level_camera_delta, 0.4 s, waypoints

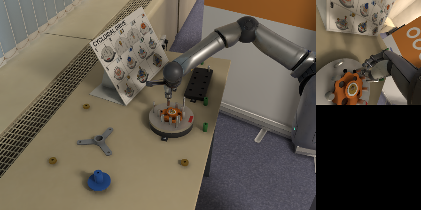R 40 807 1097, -1 100 0, 4 0 100, 5, tips 13 28 104, 20 47 105, 5 46 106, -9 36 49. Base. Camera 903, 0 61 79, 100 0 0

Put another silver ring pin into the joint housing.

R500513501500500500495t500505499i499498499m500496498r500500500 B500500500
